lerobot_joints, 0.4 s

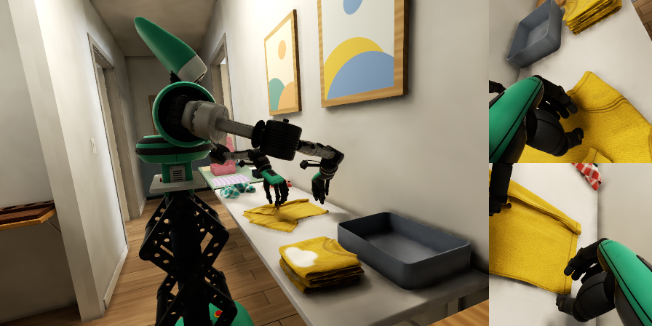R joints 69 43 -84 76 106 -51 -57, 523 -137 73, 0 -1 -100, 21 98 -1, 30, tips 15 24 124, 21 69 125, 4 69 126, -13 70 121, -28 71 109. L joints 45 28 -73 112 46 -60 5, 341 -81 80, -1 0 -100, -34 94 0, 23, tips 16 -30 124, 21 -67 125, 4 -68 125, -12 -70 122, -28 -72 109. Torso joints 329. Base. Camera -28 -964 408, 28 95 -16, 95 -29 -9
{"right_j1.pos": 68.7, "right_j2.pos": 42.5, "right_j3.pos": -84.4, "right_j4.pos": 76.4, "right_j5.pos": 105.9, "right_j6.pos": -51.3, "right_j7.pos": -57.2, "right_grip.pos": 31, "right_thumb_x.pos": 15.0, "right_thumb_y.pos": 24.3, "right_thumb_z.pos": 124.3, "right_index_x.pos": 20.7, "right_index_y.pos": 69.1, "right_index_z.pos": 125.2, "right_middle_x.pos": 4.4, "right_middle_y.pos": 69.5, "right_middle_z.pos": 125.7, "right_ring_x.pos": -12.7, "right_ring_y.pos": 69.8, "right_ring_z.pos": 121.3, "right_little_x.pos": -27.5, "right_little_y.pos": 71.3, "right_little_z.pos": 108.8, "left_j1.pos": 45.1, "left_j2.pos": 28.0, "left_j3.pos": -73.1, "left_j4.pos": 111.5, "left_j5.pos": 45.9, "left_j6.pos": -59.8, "left_j7.pos": 5.1, "left_grip.pos": 24, "left_thumb_x.pos": 15.6, "left_thumb_y.pos": -29.6, "left_thumb_z.pos": 123.8, "left_index_x.pos": 21.0, "left_index_y.pos": -66.7, "left_index_z.pos": 125.2, "left_middle_x.pos": 3.7, "left_middle_y.pos": -67.7, "left_middle_z.pos": 125.0, "left_ring_x.pos": -12.4, "left_ring_y.pos": -70.5, "left_ring_z.pos": 122.0, "left_little_x.pos": -27.6, "left_little_y.pos": -72.0, "left_little_z.pos": 109.5, "t1.pos": 329.4, "forward.pos": 0.0, "left.pos": 0.0, "turn_left.pos": 0.0}

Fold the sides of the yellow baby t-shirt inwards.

{"right_j1.pos": 69.7, "right_j2.pos": 39.0, "right_j3.pos": -86.1, "right_j4.pos": 71.9, "right_j5.pos": 107.4, "right_j6.pos": -50.6, "right_j7.pos": -58.7, "right_grip.pos": 31, "right_thumb_x.pos": 15.1, "right_thumb_y.pos": 24.0, "right_thumb_z.pos": 124.3, "right_index_x.pos": 20.7, "right_index_y.pos": 69.1, "right_index_z.pos": 125.2, "right_middle_x.pos": 4.4, "right_middle_y.pos": 69.5, "right_middle_z.pos": 125.7, "right_ring_x.pos": -12.7, "right_ring_y.pos": 69.8, "right_ring_z.pos": 121.2, "right_little_x.pos": -27.5, "right_little_y.pos": 71.5, "right_little_z.pos": 108.8, "left_j1.pos": 45.8, "left_j2.pos": 15.7, "left_j3.pos": -74.6, "left_j4.pos": 101.6, "left_j5.pos": 40.2, "left_j6.pos": -60.9, "left_j7.pos": 9.6, "left_grip.pos": 31, "left_thumb_x.pos": 15.2, "left_thumb_y.pos": -24.6, "left_thumb_z.pos": 125.0, "left_index_x.pos": 21.0, "left_index_y.pos": -69.4, "left_index_z.pos": 125.9, "left_middle_x.pos": 3.7, "left_middle_y.pos": -69.7, "left_middle_z.pos": 125.4, "left_ring_x.pos": -12.5, "left_ring_y.pos": -70.2, "left_ring_z.pos": 122.0, "left_little_x.pos": -27.6, "left_little_y.pos": -71.9, "left_little_z.pos": 109.4, "t1.pos": 329.0, "forward.pos": 0.2, "left.pos": 0.1, "turn_left.pos": 0.0}
